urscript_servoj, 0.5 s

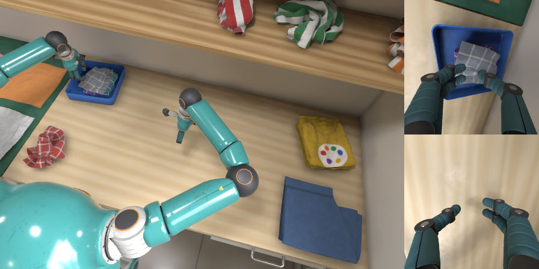R joints 98 80 -57 106 101 -89 47, 513 -243 914, 3 15 -99, 100 5 4, 40, tips 0 -29 146, 12 28 147, -12 28 147. L joints 111 60 -71 68 83 -81 -141, 703 265 908, 29 3 -96, 95 9 29, 21, tips 0 20 146, 12 -19 146, -12 -18 147. Torso joints 380. Base. Camera -48 -412 1842, 53 8 -84, 24 -97 6
servoj([1.7188, 1.3890, -1.0010, 1.8426, 1.7631, -1.5566, 0.8271]) # right
rq_move(175) # right
set_thumb([0.000, -0.029, 0.146]) # right
set_index([0.012, 0.028, 0.147]) # right
set_middle([-0.012, 0.028, 0.147]) # right
servoj([1.9292, 1.0503, -1.2461, 1.1934, 1.4486, -1.4103, -2.4542]) # left
rq_move(212) # left
set_thumb([0.000, 0.020, 0.146]) # left
set_index([0.012, -0.019, 0.146]) # left
set_middle([-0.012, -0.018, 0.147]) # left
set_torso([0.380])
set_base([0.000, 0.000, 0.0000])

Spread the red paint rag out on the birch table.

servoj([1.9292, 1.0504, -1.2462, 1.1945, 1.4484, -1.4103, -2.4533]) # left
rq_move(211) # left
set_base([-0.110, -0.006, -0.0038])
